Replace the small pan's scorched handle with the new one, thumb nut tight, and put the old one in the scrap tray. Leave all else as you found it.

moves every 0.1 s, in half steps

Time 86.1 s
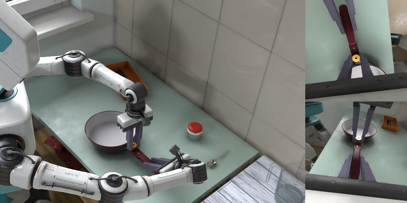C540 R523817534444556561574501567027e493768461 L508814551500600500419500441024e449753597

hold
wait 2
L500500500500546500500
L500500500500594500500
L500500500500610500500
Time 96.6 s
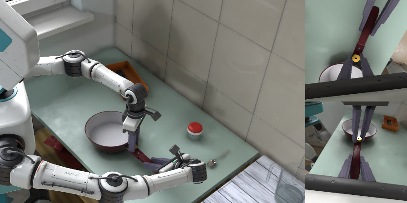C540 R523817533444556561574501567027e493767461 L508815551500600500459500409025e449753597

hold
hold
L501500498498500499500
hold
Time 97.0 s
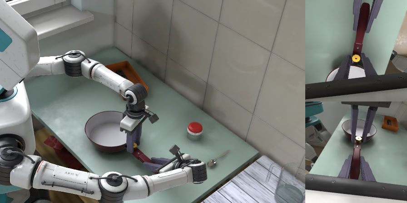C540 R523817533444556561574501567027e493767461 L508815551500600500450500413036e449753597

L500500500500492500500
L500500500500454500500
L500500500500412500500
L500500500500392500500
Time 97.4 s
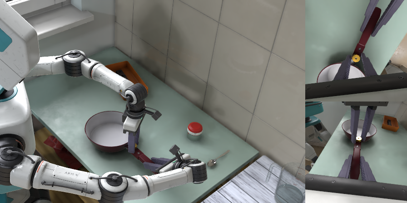C540 R523817533444556561574501567027e493767461 L508815551500600500482500402036e449753597

L500500500499390502500
L500500500499390502500
L500500500500388500500
L500500500500388500500
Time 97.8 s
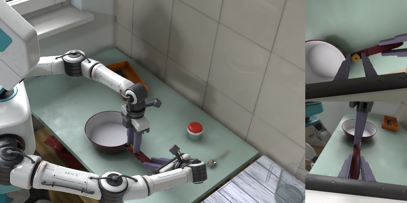C540 R523817533444556561574501567027e493767461 L508815550500600500561500421036e449753597

L502498501500390500500e501504498
L502498501500390500500
L500500500500388500500
L500500500500388500500
